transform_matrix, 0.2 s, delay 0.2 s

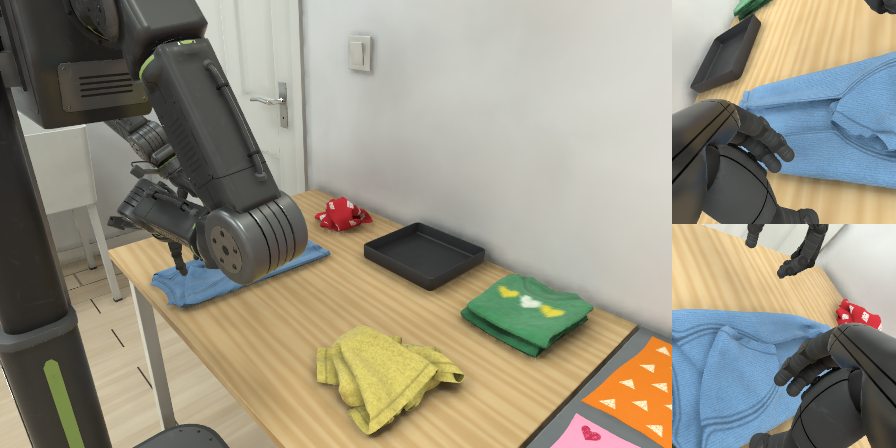R 167 -17 853, 7 5 -100, 85 52 9, 39, tips 13 13 104, 18 65 105, 3 65 105, -10 66 102, -23 67 92. L 267 150 861, -1 1 -100, -62 79 1, 39, tips 13 -14 104, 18 -65 106, 3 -65 105, -10 -66 102, -24 -68 92. Base. Camera -165 -818 1311, 60 68 -42, 75 -67 -1
right matrix: -0.526 0.847 0.071 0.167 0.850 0.524 0.052 -0.017 0.007 0.088 -0.996 0.853; gripper: 0.039; thumb: 0.013 0.013 0.104; index: 0.018 0.065 0.105; middle: 0.003 0.065 0.105; ring: -0.010 0.066 0.102; little: -0.023 0.067 0.092
left matrix: -0.786 -0.618 -0.011 0.267 -0.618 0.786 0.006 0.150 0.005 0.011 -1.000 0.861; gripper: 0.039; thumb: 0.013 -0.014 0.104; index: 0.018 -0.065 0.106; middle: 0.003 -0.065 0.105; ring: -0.010 -0.066 0.102; little: -0.024 -0.068 0.092
base: 0.000 0.000 0.000

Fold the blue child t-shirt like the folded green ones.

right matrix: -0.399 0.913 0.079 0.152 0.917 0.398 0.037 -0.016 0.002 0.087 -0.996 0.830; gripper: 0.040; ring: -0.010 0.067 0.102
left matrix: -0.582 -0.812 0.049 0.188 -0.813 0.581 -0.033 0.132 -0.001 -0.059 -0.998 0.837; gripper: 0.040; index: 0.018 -0.066 0.106; little: -0.023 -0.067 0.092
